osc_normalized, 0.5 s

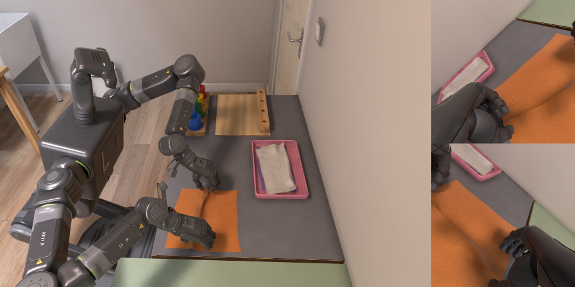R 473 -234 30, 0 3 -100, 98 19 1, 53, tips 15 13 125, 21 81 126, 4 81 125, -13 81 122, -28 84 109. L 473 -28 33, 1 0 -100, -100 -2 -1, 19, tips 15 -30 124, 21 -64 125, 4 -64 125, -13 -64 121, -28 -66 109. Base. Camera 633 -726 891, -12 73 -67, 99 14 -4

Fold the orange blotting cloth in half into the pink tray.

[0.000, 0.000, 0.000, 0.000, 0.000, 0.000, -0.11, 0.000, 0.000, 0.000, 0.000, 0.000, 0.000, 0.000, 0.000, 0.000, 0.000, 0.000, 0.000, 0.000, 0.000, 0.000, 0.002, 0.000, -0.014, 0.002, 0.002, 0.051, 0.14, -0.001, 0.056, 0.001, 0.000, -0.060, 0.000, 0.000, -0.058, 0.001, 0.000, -0.057, 0.000, -0.001, -0.059, 0.001, 0.000, 0.000, 0.000]
